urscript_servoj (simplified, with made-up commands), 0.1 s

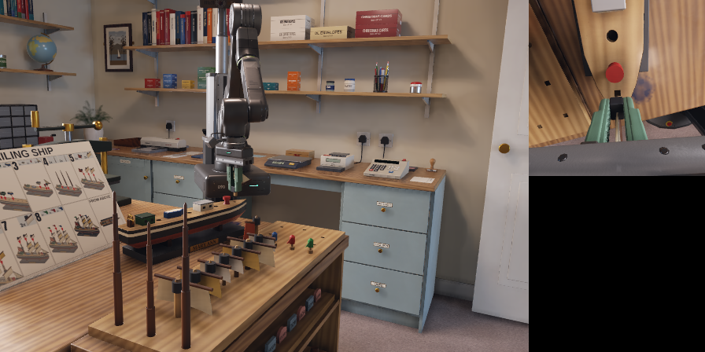R joints 6 41 93 3 47 49, 511 -102 134, -2 4 -100, -84 -54 0, 15. Torso joints 488. Base. Camera 1761 -411 403, -94 30 -18, 30 95 3
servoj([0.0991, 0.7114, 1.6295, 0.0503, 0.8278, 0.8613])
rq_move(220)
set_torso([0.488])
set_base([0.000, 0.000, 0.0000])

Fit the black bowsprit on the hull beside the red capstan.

servoj([0.1015, 0.7296, 1.6346, 0.0520, 0.8055, 0.8627])
rq_move(235)
set_base([0.000, 0.000, -0.0001])
